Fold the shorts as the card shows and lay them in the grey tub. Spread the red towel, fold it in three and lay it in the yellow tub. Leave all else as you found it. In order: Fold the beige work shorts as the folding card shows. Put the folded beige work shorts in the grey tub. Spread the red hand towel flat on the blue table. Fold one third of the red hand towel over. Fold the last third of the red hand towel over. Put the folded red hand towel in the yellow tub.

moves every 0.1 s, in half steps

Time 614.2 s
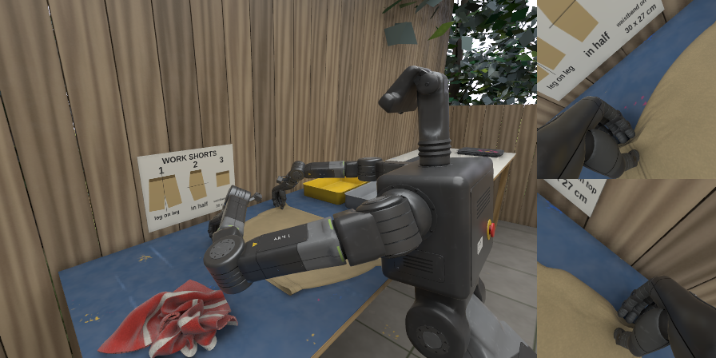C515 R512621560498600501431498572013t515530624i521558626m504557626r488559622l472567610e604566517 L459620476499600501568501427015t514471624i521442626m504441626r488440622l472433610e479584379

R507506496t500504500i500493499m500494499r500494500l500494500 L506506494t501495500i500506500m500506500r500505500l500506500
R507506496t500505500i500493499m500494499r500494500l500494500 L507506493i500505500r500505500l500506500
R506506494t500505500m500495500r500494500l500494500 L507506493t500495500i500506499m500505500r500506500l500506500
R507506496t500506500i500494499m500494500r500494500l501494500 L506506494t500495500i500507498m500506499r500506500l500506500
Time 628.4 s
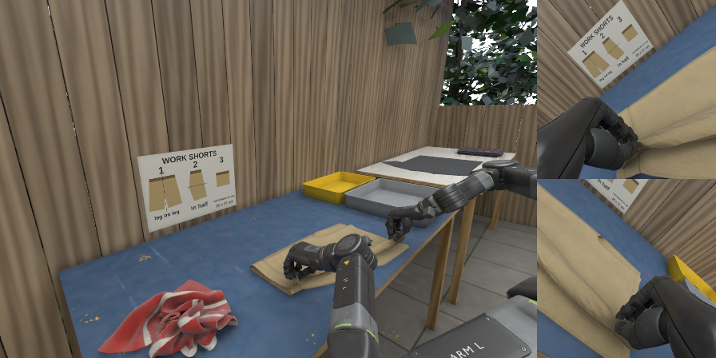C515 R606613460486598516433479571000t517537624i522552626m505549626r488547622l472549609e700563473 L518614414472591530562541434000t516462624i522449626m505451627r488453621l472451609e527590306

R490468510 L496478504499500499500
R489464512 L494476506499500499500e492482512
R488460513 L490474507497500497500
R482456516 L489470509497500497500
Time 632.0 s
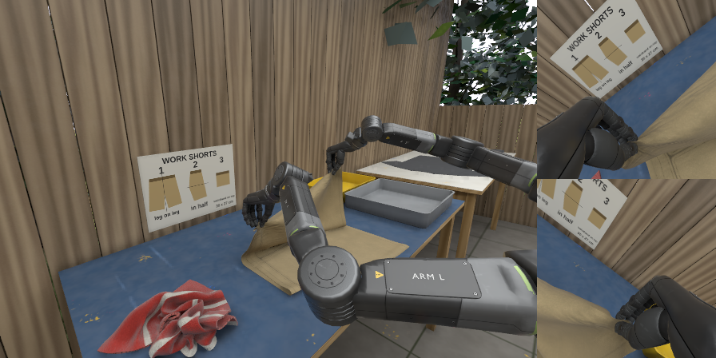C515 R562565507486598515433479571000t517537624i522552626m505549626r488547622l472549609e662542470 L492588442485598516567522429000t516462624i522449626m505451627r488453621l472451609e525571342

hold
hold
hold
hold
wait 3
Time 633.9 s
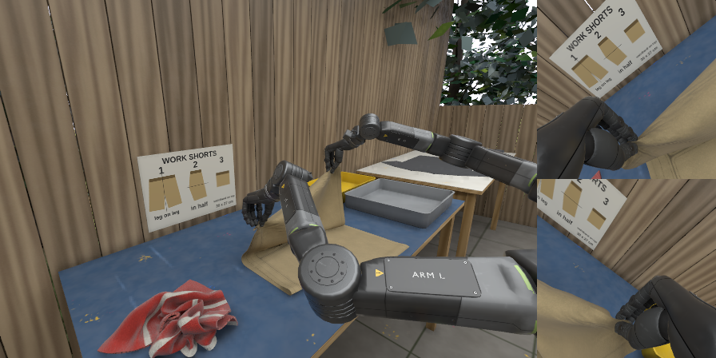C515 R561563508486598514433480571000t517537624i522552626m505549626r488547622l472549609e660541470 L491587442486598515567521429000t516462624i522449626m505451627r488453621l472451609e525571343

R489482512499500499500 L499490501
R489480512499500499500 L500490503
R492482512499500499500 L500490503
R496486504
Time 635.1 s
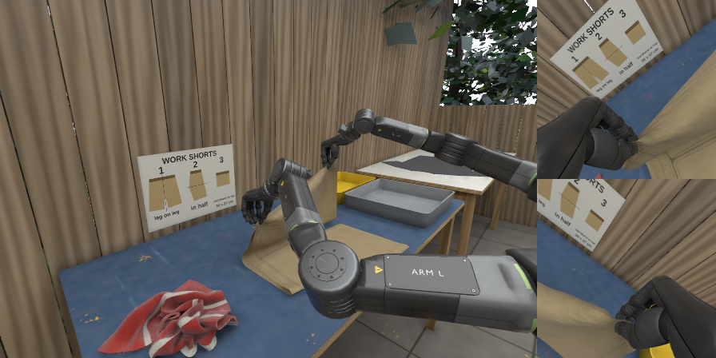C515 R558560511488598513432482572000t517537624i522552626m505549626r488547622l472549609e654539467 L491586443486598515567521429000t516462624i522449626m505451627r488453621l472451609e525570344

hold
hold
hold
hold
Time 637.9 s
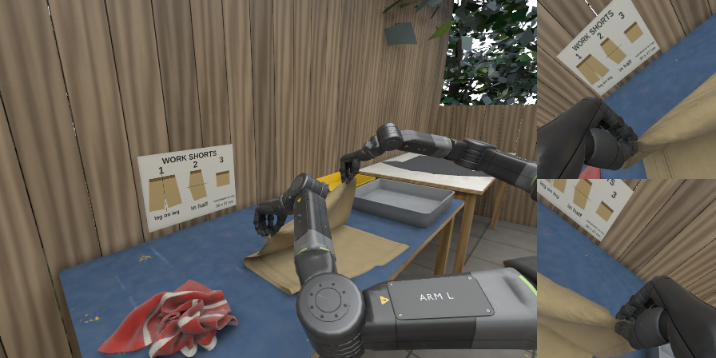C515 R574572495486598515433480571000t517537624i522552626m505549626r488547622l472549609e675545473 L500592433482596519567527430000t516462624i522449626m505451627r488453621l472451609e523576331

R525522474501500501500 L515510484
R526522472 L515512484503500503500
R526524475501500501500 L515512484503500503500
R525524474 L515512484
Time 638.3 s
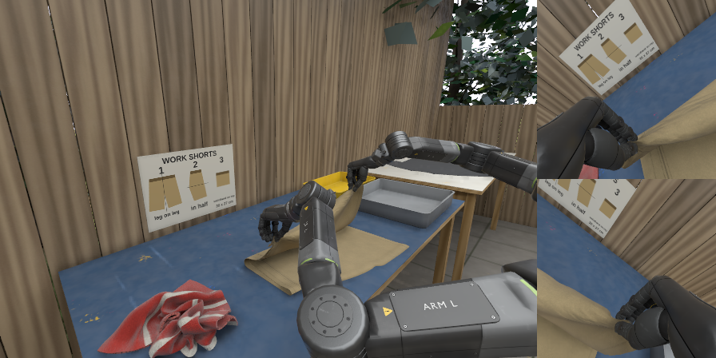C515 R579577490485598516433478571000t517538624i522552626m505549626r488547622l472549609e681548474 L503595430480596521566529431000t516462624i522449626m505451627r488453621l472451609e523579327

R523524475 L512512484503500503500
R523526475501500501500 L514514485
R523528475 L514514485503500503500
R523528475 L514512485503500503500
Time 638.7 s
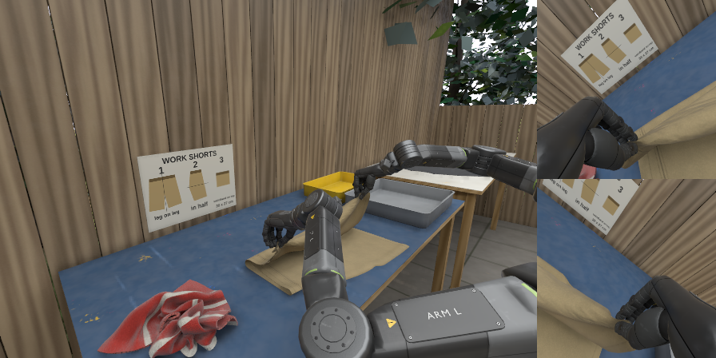C515 R584584484484597517433477571000t517538624i522552626m505549626r488547622l472549609e685551474 L506598427478595523565532431000t516462624i522449626m505451627r488453621l472451609e523581323

R522526477 L512514484503500503500
R522528477501498501500 L512514487
R522530477 L512516487503500503500
R522530480501500501500e516508498 L512514487
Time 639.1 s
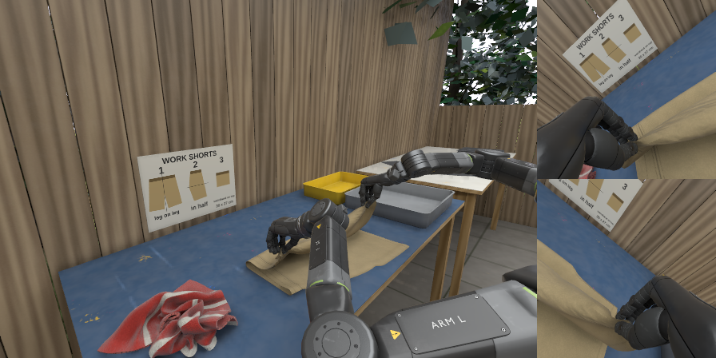C515 R588589480483597517433476570000t517538624i522552626m505549626r488547622l472549609e690554474 L508601425476594525565534432000t516462624i522449626m505451627r488453621l472451609e524583319

R522528480 L512516487503500503500
R521530478501500501500 L511516488
R521534478 L510518487501500501500
R519532480501500501500 L510518487502500504500
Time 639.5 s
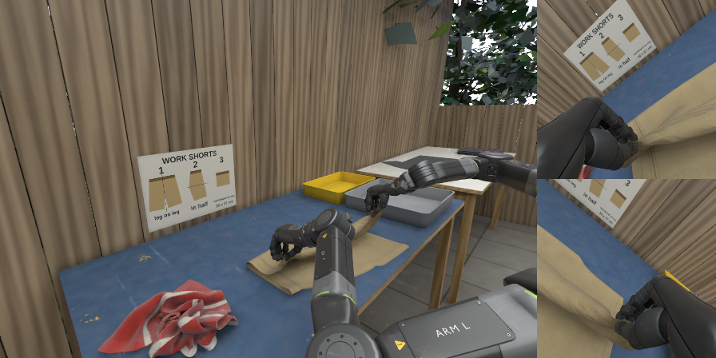C515 R592597476482597518433475570000t517538624i522552626m505549626r488547622l472549609e693557474 L510605422475593527564537433000t516462624i522449626m505451627r488453621l472451609e525586316

R519532480 L511518488
R521534478501500501500 L511520488503500503500
R521536481 L511518488
R518536481503500500500 L511520488501500501500
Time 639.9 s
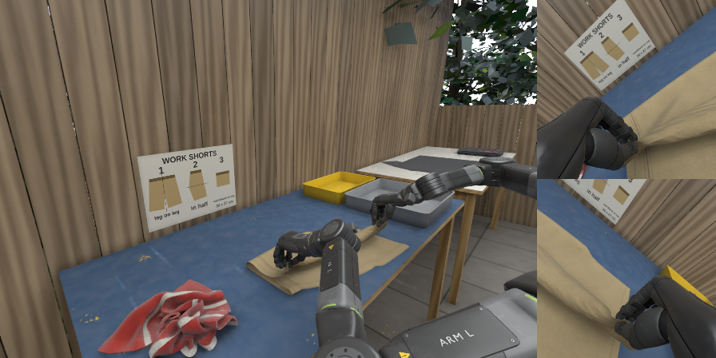C515 R596604472482596519434474570000t517538624i522552626m505549626r488547622l472549609e696561473 L512610420473592528563539433000t516462624i522449626m505451627r488453621l472451609e526588313

R517532483 L507518490501500501500
R517530483501500501500 L507518490501500501500
R514526485 L508514491503500503500e501502490
R512524487 L507514493
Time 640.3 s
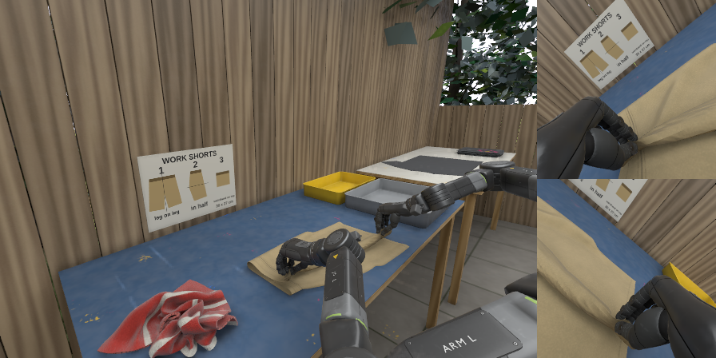C515 R599612468481596520434472570000t517538624i522552626m505549626r488547622l472549609e698564473 L514614418472591529563541434000t516462624i522449626m505451627r488453621l472451609e527590310

R512522490 L506510494501500501500
R511520491501500501500 L506512494
R507514493 L504508496501500501500
R507510493 L504506496
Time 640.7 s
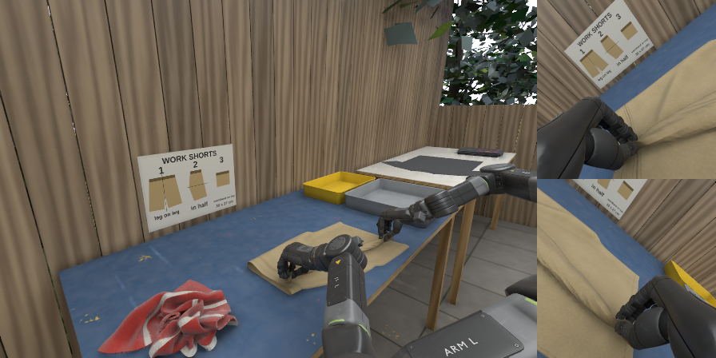C515 R601616467480596521434471569000t517538624i522552626m505549626r488547622l472549609e699567473 L515617418471591530562542434000t516462624i522449626m505451627r488453621l472451609e527591309

R506506494 L503504497
R504504496
L500500497
R501500499
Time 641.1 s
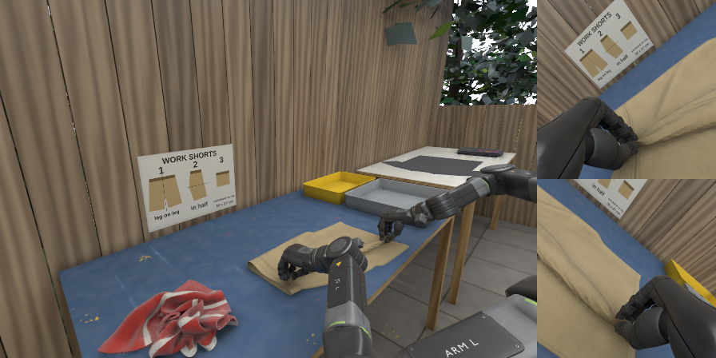C515 R601617466480596521434471569000t517538624i522552626m505549626r488547622l472549609e699567472 L515617417471591530562542434000t516462624i522449626m505451627r488453621l472451609e527591309

hold
hold
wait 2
R503498497497500497500t503534483i497479490m500490494r500502500l500502501 L501498499496500496500t504466482i496521490m500510493r500498501l500498501
R504498496494500494500t501515493i499499499m499504498r500508500l498510502 L503498497491500492500t501485493i498503498m499496497r499488502l498489502
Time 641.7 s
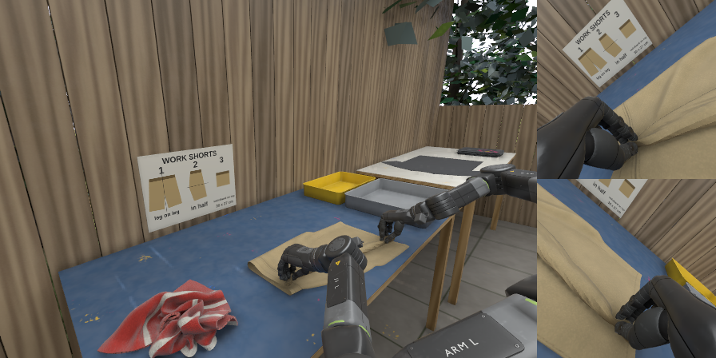C515 R602617466482596519434473570000t517538624i522552626m504550626r488548622l472550610e699567472 L515617417473592528563539433000t516462624i523449626m506450627r487452622l472450609e527591309

R504498496493500493500t499491499i499514500m499521501r499523500l499521501 L504496496488500489500t499509500i499485501m498486499r499478501l499478501
R504498496491500492500t498481500i499522499m500522499r499525500l500522500 L504498496488500489500t499519500i500478499m498481499r499477500l501477500
R503496494491500492500t498476501i499521498m500519499r500518500 L503496497488500489500t499523501i499478498m499484499r501484499
R503496494493500493500t499485501i500513499r501509499l501508499 L504498496487500488500t500515501i499487499m500487500r501491499l501492499
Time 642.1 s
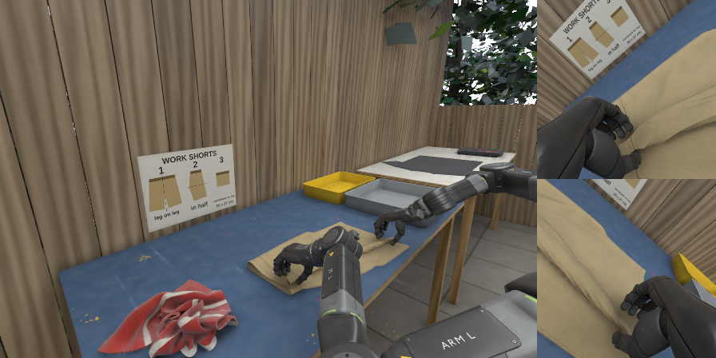C515 R602617465487598513432482571038t515520624i521574625m504573625r487573622l471573610e698566473 L516618416481596520566527430036t515480624i521426625m504430625r487428622l472426610e526589311

R504498496493500493500t500496500i500504500m500504500l501505499 L504496496488500489500t500505500i499496500l501496499
R504498496491500492500i500499500r500501500 L504496496488500489500
R504498496491500492500 L503498497488500489500t500499500m500499500
R504498496494500492500i500499500m500499500 L503498497488500489500t500499500i500501500
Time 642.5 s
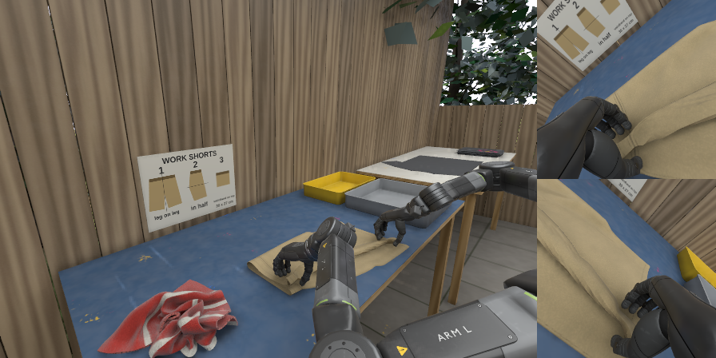C515 R603618464493600507431490572041t515519624i521575625m504575625r487575622l472577609e697564473 L516618415489599511568515428041t515482624i521425625m504425625r487425622l473423609e525587314

R504498496494500492500e492486503 L504498496488500489500
R503498497493500493500 L506496497488500489500
R504498496493500493500 L503498497488500489500
R506498494493500493500 L504498496488500489500
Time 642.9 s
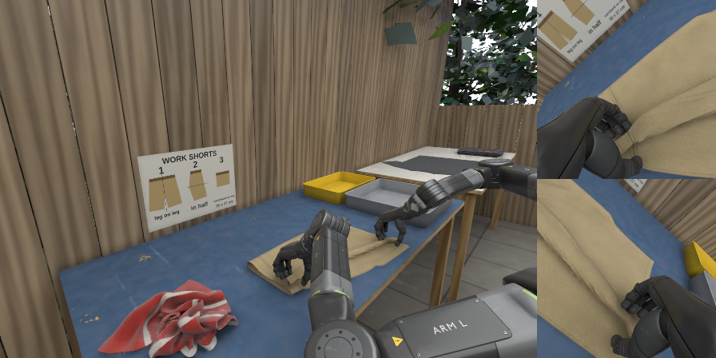C515 R604618463499600502431498572040t515519624i521574625m504574625r487575622l472577609e696562473 L517618414498600502569503427041t515481624i521426625m504425625r487425622l473423609e525586318

R510498490494500494500 L510496490493500493500
R514498485496502496500 L515498484496500496500
R517498483 L518498481
R515498481499500499500 L518498481499500499500e498492487
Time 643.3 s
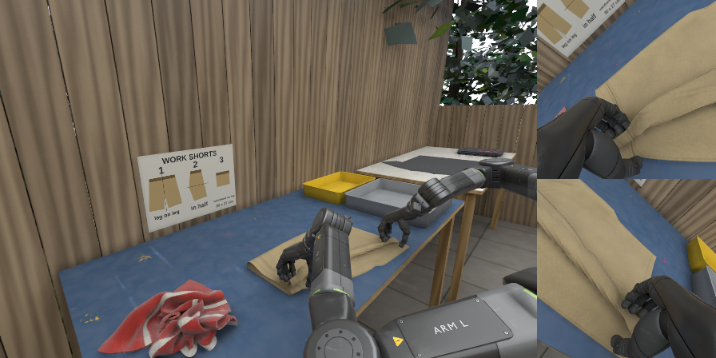C515 R607618460501600499432501573040t515519624i521574625m504574625r487575622l472577609e697562473 L521618411501600499569499427041t515481624i521426625m504425625r487425622l473423609e524585317

R517498483497500497500 L517498483497500497500
R517498483497500497500 L515498484
R515498484497500497500 L517498483497500497500
R515498484 L517498483
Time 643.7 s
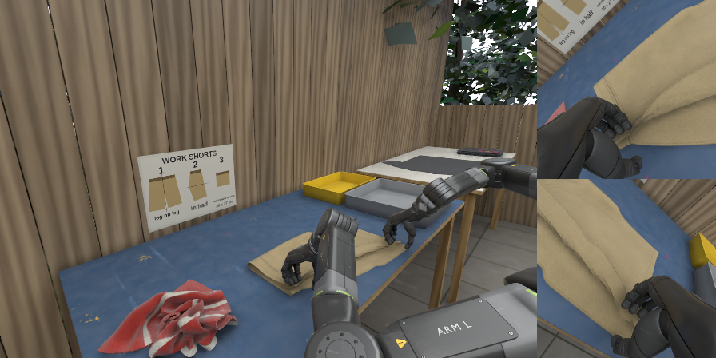C515 R610618457503600497432504573040t515519624i521574625m504574625r487575622l472577609e698562473 L524618408502600497569496427041t515481624i521426625m504425625r487425622l473423609e524584315

R517496483499500499500 L517498483497500497500
R517496483497500497500 L515496484
R515494484 L515492484497500497500
R514490485497500497500 L515490484
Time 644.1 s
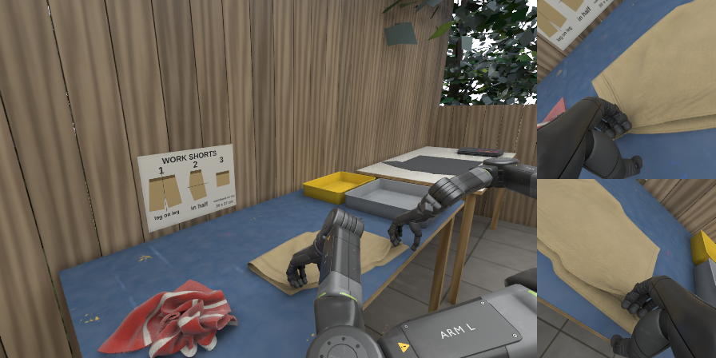C515 R613617453504600495432506573040t515519624i521574625m504574625r487575622l472577609e700561473 L527617404504600495569493428041t515481624i521426625m504425625r487425622l473423609e524584313

R515488484 L515488484497500497500
R514488485497500497500 L514488485
R508492491 L508490488
hold
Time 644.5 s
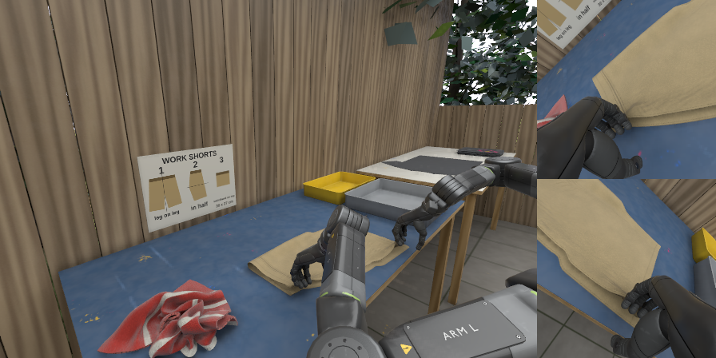C515 R616615451506600494432509573040t515519624i521574625m504574625r487575622l472577609e700560473 L529615402505600494569492428041t515481624i521426625m504425625r487425622l473423609e524583312

R501498499
hold
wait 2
R500490500t500494500i500506500m500506500r500506500l500506500 L501494499t500506500i500494500m500495500r500494500l500494500
R501480501501500501500t500488500i500512500m500512500r500512500l500512500 L501488499500498500500t500511500i500489500m500489500r500489500l500489500
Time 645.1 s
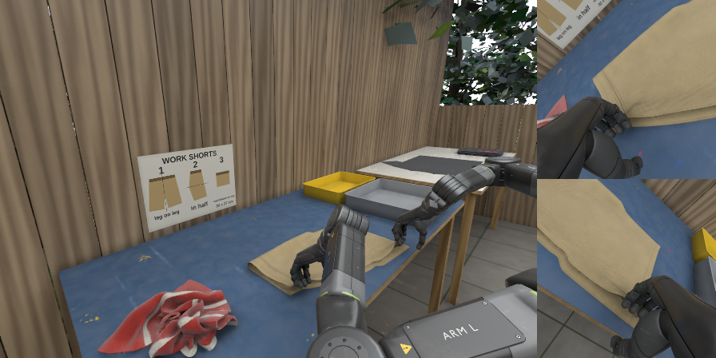C515 R616615451506600494432509573042t515518624i521575625m504575625r487576622l472578609e700560473 L529615402505600494569492428043t515482624i521425625m504424625r487424622l473422609e524583312

R502470504t500486500i500514500m500514500r500514500l501510500 L501478499t500514500i500486500m500486500r500486500l500487499
R500462506501498501500 L500472497503498500500l500492499
R497452509503498503500l500503499 L498464496503496500500
R496444513503500503500 L497460494501496501500m500499500r500499500l500499500
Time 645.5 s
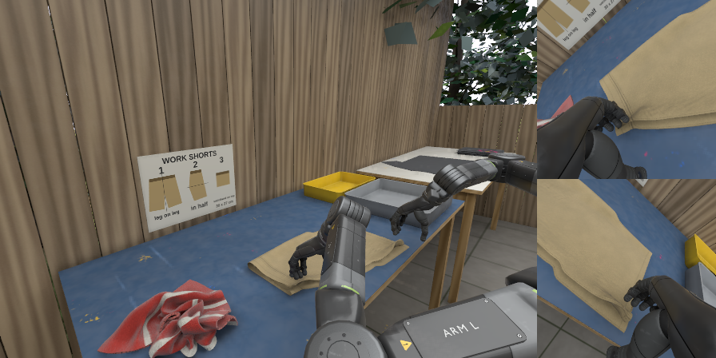C515 R615606453504600495431506572070t515505624i521589625m504589625r487589622l473590609e702557472 L529609401505600495570493429070t515495624i521411625m504411625r487410622l472409608e523581312

R496444516503498503500 L498458493501496501500
R493446519503496503500l500501500 L497458494501496501500
R491448521503494503500l500501500 L497458494503492503500
R489450523501494501500 L496460496501486501500
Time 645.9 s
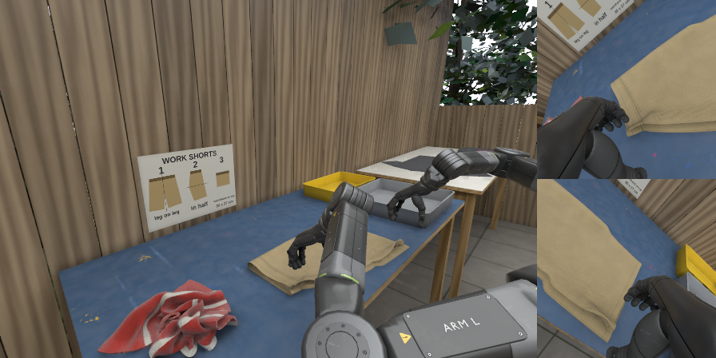C515 R613595457503600497429504570070t515504624i521589625m504589625r487590622l472592608e703553472 L528600400504600497574495433070t515496624i521411625m504411625r487410622l472409608e522578313

R488452527501494501500 L493460496500484503500
R485452530501492501500e497476497 L490460496500482503500
R482454530501492501500e496478499 L489460497503482503500
R480454533501494501500 L487460499501482501500e495476514
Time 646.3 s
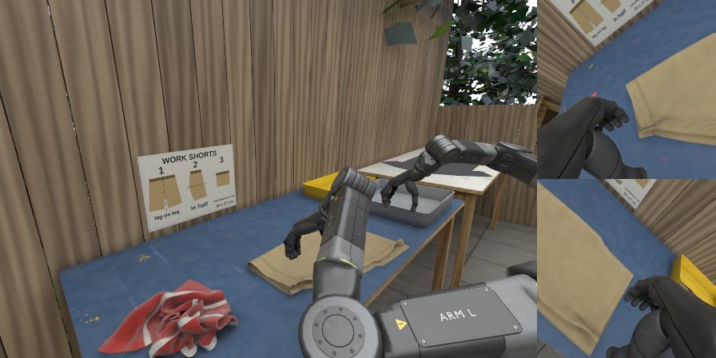C515 R610585464502600498425503566070t515504624i521589625m504589625r487590622l472592608e703549472 L525592400503600499582497443070t515496624i521411625m504411625r487410622l472409608e521574317

R478456537501494501500 L484462499500482503500e493466513
R476458540503492503500 L482462499500482503500e493460510
R474458542503492503500 L480462501501482501500e494458506
R476462543501494501500 L480464501501482501500e494458506
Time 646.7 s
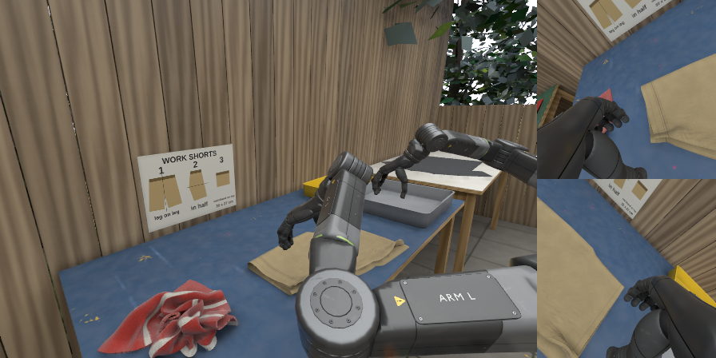C515 R604576474501600500422501562070t515504624i521589625m504589625r487590622l472592608e700546472 L521584401502600499589498455070t515496624i521411625m504411625r487410622l472409608e520566319

R477468539501494501500 L482468499501486501500e497464506
R480476533 L484474499501488501500e499474504
R485480524503496503500 L487478499500490503500e499478504
R491488516 L493486499500494503500e499484501
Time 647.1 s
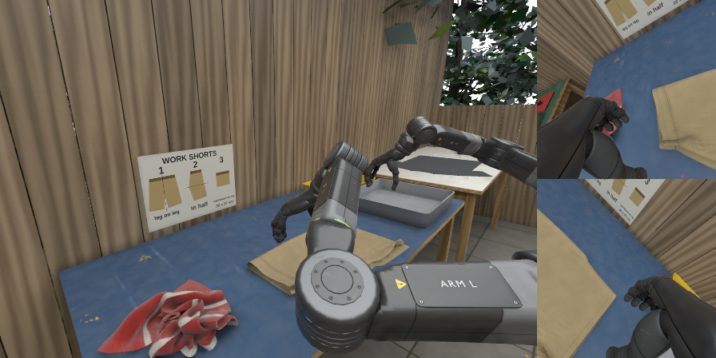C515 R600572480500600500420500560070t515504624i521589625m504589625r487590622l472592608e696545473 L518580401501600500593499462070t515496624i521411625m504411625r487410622l472409608e520560320

R496492507 L497492500e500490500
hold
hold
hold
hold
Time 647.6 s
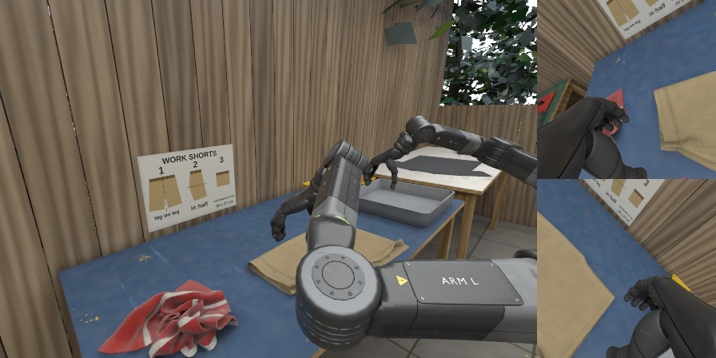C515 R599571481500600501420499559070t515504624i521589625m504589625r487590622l472592608e695545473 L517579401500600500593500463070t515496624i521411625m504411625r487410622l472409608e520558320

hold
R500498497499500501500
R497498494496500502500
R493498487490502504500
R487500479485504510500
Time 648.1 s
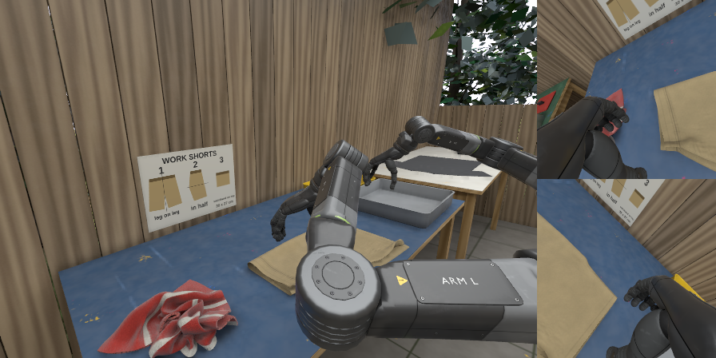C515 R599571480498600497420500560070t515504624i521589625m504589625r487590622l472592608e695545473 L517579401500600500593500463070t515496624i521411625m504411625r487410622l472409608e520558320

R479500472478506515500e497500500
R474498464471508516500e497498500
R468494456462510519500e496504502
R463492449454512522500e496506502
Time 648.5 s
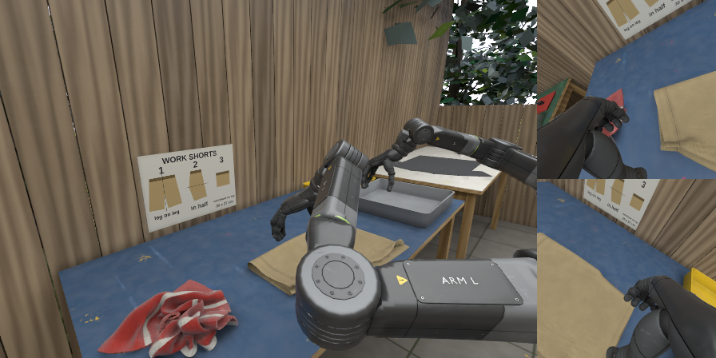C515 R592571472485596476423504564070t515504624i521589625m504589625r487590622l472592608e695546473 L517579401500600500593500463070t515496624i521411625m504411625r487410622l472409608e520558320

R459486444447516524500e496506502
R458476443438520524500e496506502
R456468442429522526500e494514503
R455456446421524525500e497514503
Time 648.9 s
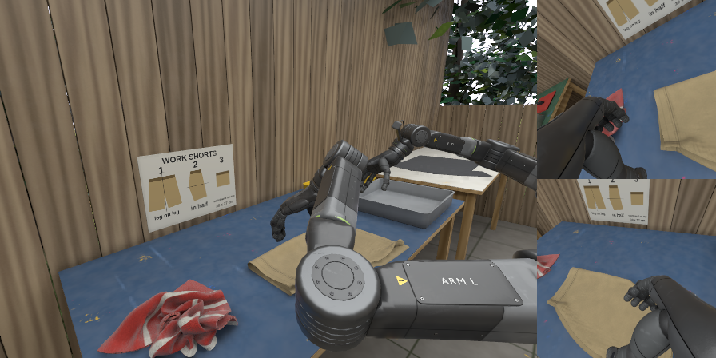C515 R582566459464572441430521569070t515504624i521589625m504589625r487590622l472592608e694547473 L517579401500600500593500463070t515496624i521411625m504411625r487410622l472409608e520559320

R455444452411528524500e496510502
R457436464403532521500e496510502
R458428477394534518500e493512502
R459424494384534514500e492516503
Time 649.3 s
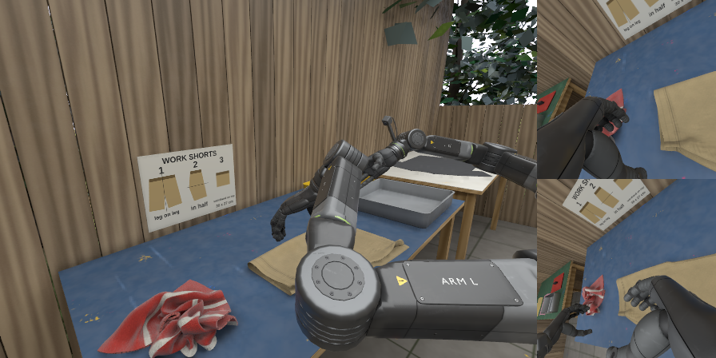C515 R571551450440512421439557555070t515504624i521589625m504589625r487590622l472592608e692549474 L518579401500600500593500463070t515496624i521411625m504411625r487410622l472409608e520559320

R461420512379532512500e487510502
R463426528376530509500e484510502
R466434539377526507500e482508502
R467450546380524505500
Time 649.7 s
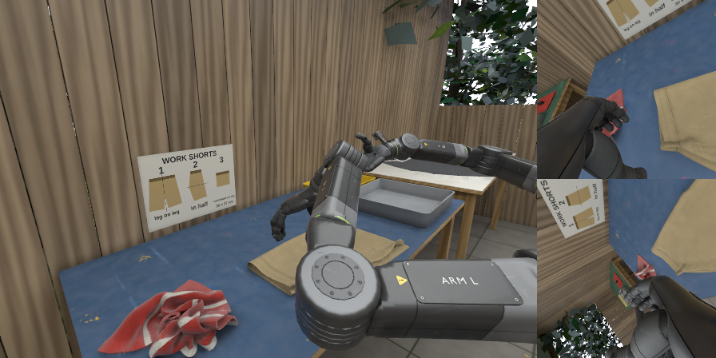C515 R562533457426447458441581502070t515504624i521589625m504589625r487590622l472592608e689551474 L517579401500600500593500463070t515496624i521411625m504411625r487410622l472409608e520558320

R467466549385522502500
R467484549385520499500
R469506553385522496500
R470528555385524493500
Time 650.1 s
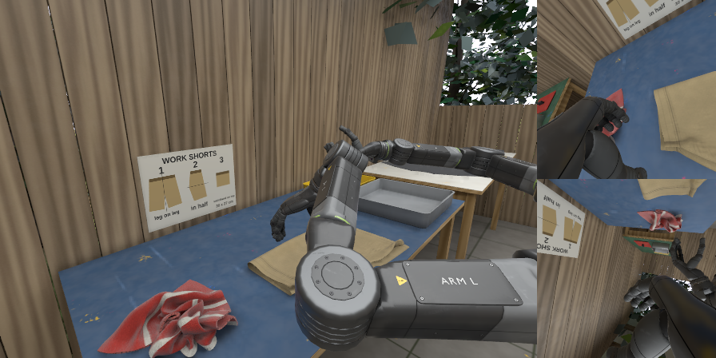C515 R554529471425439524437558448070t515504624i521589625m504589625r487590622l472592608e684551474 L517579401500600500593500463070t515496624i521411625m504411625r487410622l472409608e520558320

R474550550388524490500e467504499
R478570543389526486500e467510499
R485588533393528482500
R493598521396530479500
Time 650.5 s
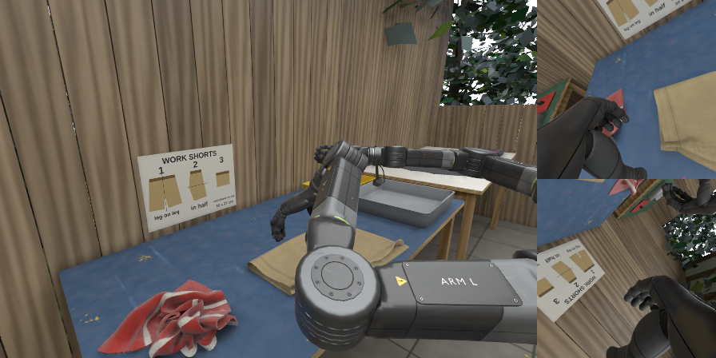C515 R549545483431488571428512432070t515504624i521589625m504589625r487590622l472592608e677552474 L517579401500600500593500463070t515496624i521411625m504411625r487410622l472409608e520559320

R505596515402534478500
R515584517410538478500
R525566523417542480500
R533544532426542482500
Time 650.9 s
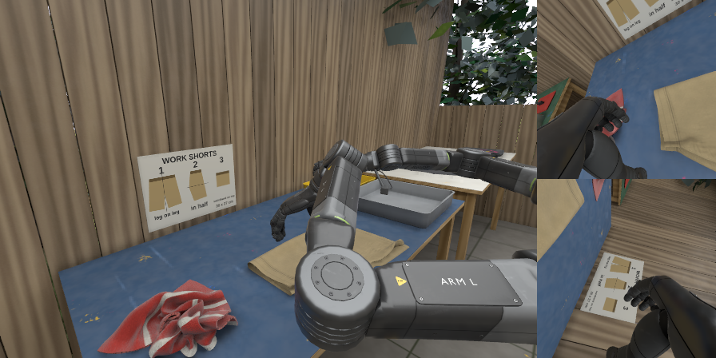C515 R553567487455549575411485457070t515504624i521589625m504589625r487590622l472592608e672552474 L517579401500600500593500463070t515496624i521411625m504411625r487410622l472409608e520559320

R542524534430542483500
R546510533436540486500e496496499
R547500526440536487500e496500499
R544496514443530487500e496494499
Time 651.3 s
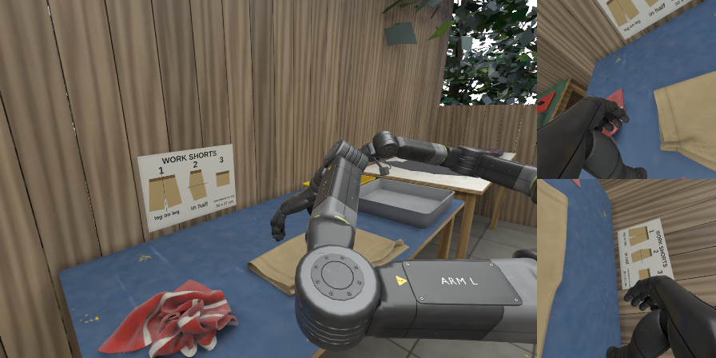C515 R563572493482584551402482494070t515504624i521589625m504589625r487590622l472592608e672551473 L517579401500600500593500463070t515496624i521411625m504411625r487410622l472409608e520558320

R541490506447524489500e497492500
R537486496452520490500e497496500
R534484491457514493500
R529480487462510494500
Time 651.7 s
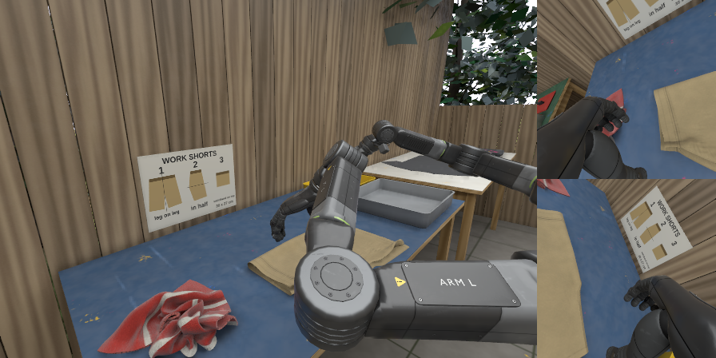C515 R571570492493598518401491514070t515504624i521589625m504589625r487590622l472592608e672550474 L517579401500600500593500463070t515496624i521411625m504411625r487410622l472409608e520559320

R527482487467508494500
R521482487472506495500
R517486488477504495500
R512488490483502498500
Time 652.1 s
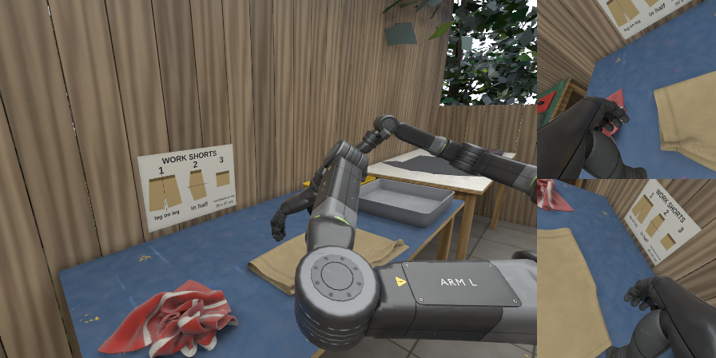C515 R576567488498600496402498520070t515504624i521589625m504589625r487590622l472592608e672549473 L517579401500600500593500463070t515496624i521411625m504411625r487410622l472409608e520559320

R510492493490502499500
hold
R504496498499500499500
hold
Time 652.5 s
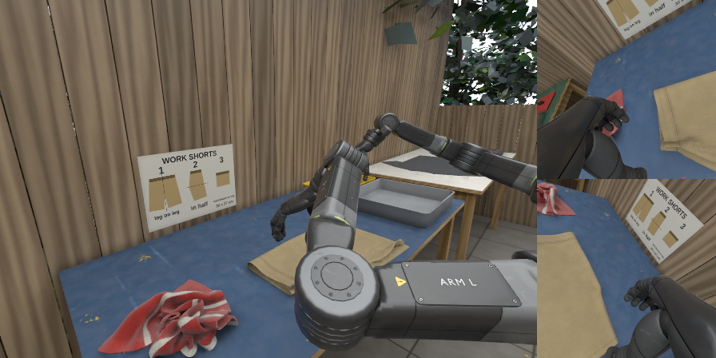C515 R577566487498600492402500520070t515504624i521589625m504589625r487590622l472592608e672549473 L517579401500600500593500463070t515496624i521411625m504411625r487410622l472409608e520559320

hold
hold
E495501
E477503
E450506
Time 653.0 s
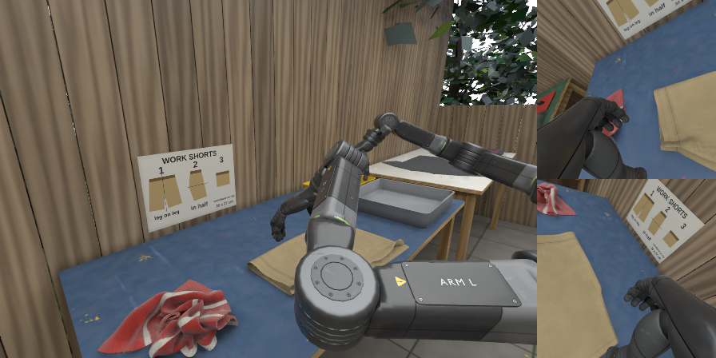C515 R577566487499600491402500520070t515504624i521589625m504589625r487590622l472592608e672549473 L517579401500600500593500463070t515496624i521411625m504411625r487410622l472409608e520559320

E418510
E389513
R501498498 E365516
E349518
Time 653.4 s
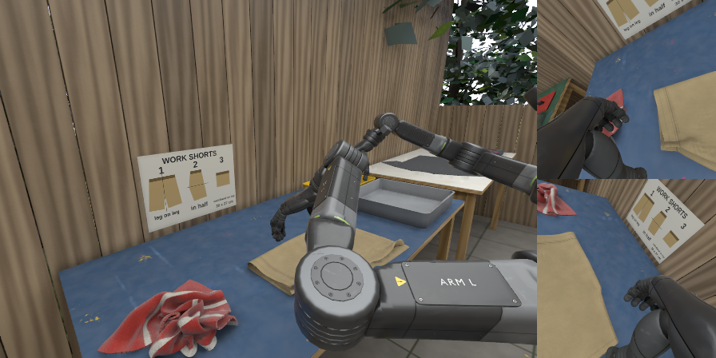C515 R577566487499600491402500520070t515504624i521589625m504589625r487590622l472592608e672549473 L517579401500600500593500463070t515496624i521411625m504411625r487410622l472409608e520559320

E342519
E344518
E355517
E375515
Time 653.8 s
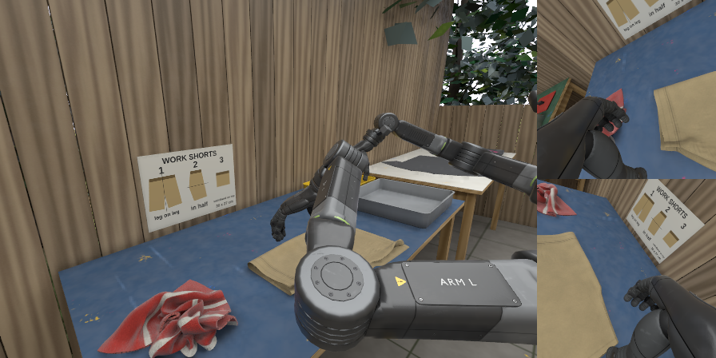C515 R577566487499600491402500520070t515504624i521589625m504589625r487590622l472592608e672549473 L517579401500600500593500463070t515496624i521411625m504411625r487410622l472409608e520559320

E402512
E435507
hold
hold
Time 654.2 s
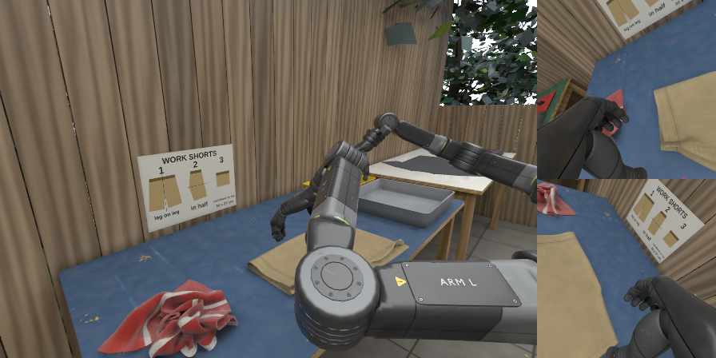C515 R577566487499600491402500520070t515504624i521589625m504589625r487590622l472592608e672549473 L517579401500600500593500463070t515496624i521411625m504411625r487410622l472409608e520559320

hold
hold
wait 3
E507500
E525499
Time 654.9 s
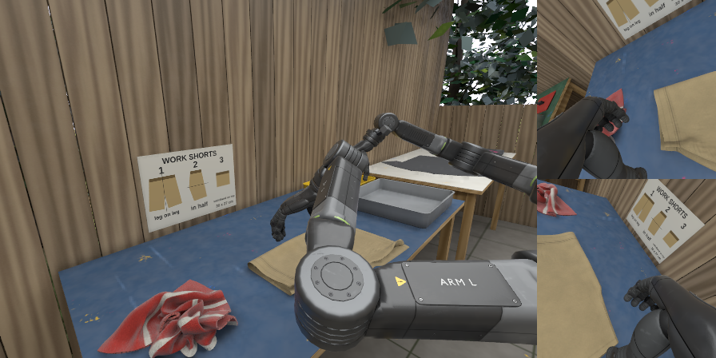C515 R577566487499600491402500520070t515504624i521589625m504589625r487590622l472592608e672549473 L517579401500600500593500463070t515496624i521411625m504411625r487410622l472409608e520559320

E553498
E585496
E614495
E638494
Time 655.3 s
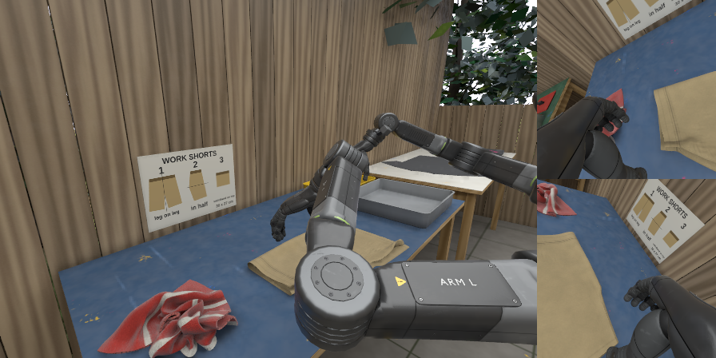C515 R577566487499600491402500520070t515504624i521589625m504589625r487590622l472592608e672549473 L517579401500600500593500463070t515496624i521411625m504411625r487410622l472409608e520559320

E653493
E659492
E656492
E644493
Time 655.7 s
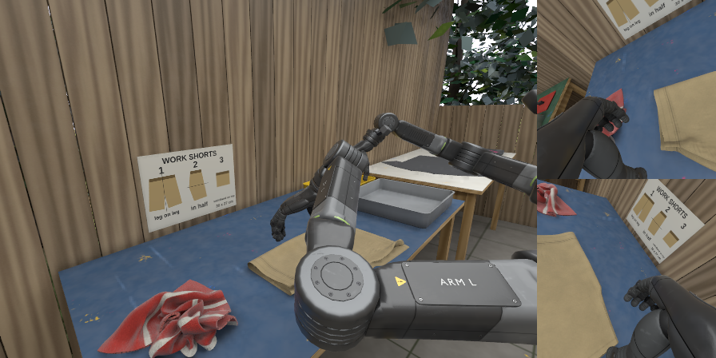C515 R577566487499600491402500520070t515504624i521589625m504589625r487590622l472592608e672549473 L517579401500600500593500463070t515496624i521411625m504411625r487410622l472409608e520559320

E623495
E595496
E561497
hold
